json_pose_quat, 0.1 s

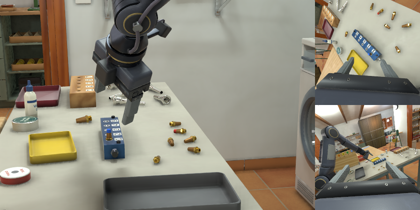R 339 -66 340, 31 95 -7, 92 -32 -22, 110. L 512 467 117, 58 9 -81, -70 -45 -55, 80. Camera -445 599 353, 95 -21 -25, -22 -97 -2
{"right": {"position": [0.339, -0.066, 0.340], "rotation": [0.459, -0.636, -0.362, -0.504], "gripper": 0.110}, "left": {"position": [0.512, 0.467, 0.117], "rotation": [0.196, -0.819, 0.484, -0.238], "gripper": 0.080}}

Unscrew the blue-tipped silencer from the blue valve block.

{"right": {"rotation": [0.459, -0.635, -0.362, -0.505]}, "left": {"position": [0.516, 0.468, 0.115], "rotation": [0.218, -0.704, 0.653, -0.175], "gripper": 0.049}}
